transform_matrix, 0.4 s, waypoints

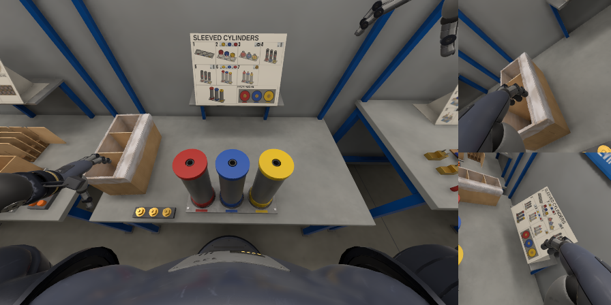R 500 -361 1369, 0 0 -100, 70 71 0, 96, tips 15 -32 111, 21 124 112, 4 125 112, -12 126 109, -30 121 88. L 329 421 1036, 0 0 -100, -99 -12 0, 96, tips 15 32 111, 21 -125 111, 4 -125 112, -13 -126 109, -29 -121 88. Base. Head 0 55. Camera 121 -1 1505, 57 0 -82, 0 -100 0
right matrix: -0.710 0.704 -0.004 0.500 0.704 0.710 0.001 -0.361 0.003 -0.002 -1.000 1.369; gripper: 0.096; thumb: 0.015 -0.032 0.111; index: 0.021 0.124 0.112; middle: 0.004 0.125 0.112; ring: -0.012 0.126 0.109; little: -0.030 0.121 0.088
left matrix: 0.124 -0.992 0.000 0.329 -0.992 -0.124 0.000 0.421 0.000 0.000 -1.000 1.036; gripper: 0.096; thumb: 0.015 0.032 0.111; index: 0.021 -0.125 0.111; middle: 0.004 -0.125 0.112; ring: -0.013 -0.126 0.109; little: -0.029 -0.121 0.088
base: 0.000 0.000 0.000
head: -0.001 0.960

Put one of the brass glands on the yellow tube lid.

right matrix: -0.710 0.704 -0.005 0.501 0.704 0.710 0.000 -0.360 0.003 -0.003 -1.000 1.368; little: -0.029 0.122 0.088
left matrix: 0.358 -0.934 -0.005 0.314 -0.934 -0.358 0.006 0.436 -0.008 0.002 -1.000 0.886; middle: 0.004 -0.126 0.112; ring: -0.013 -0.126 0.110
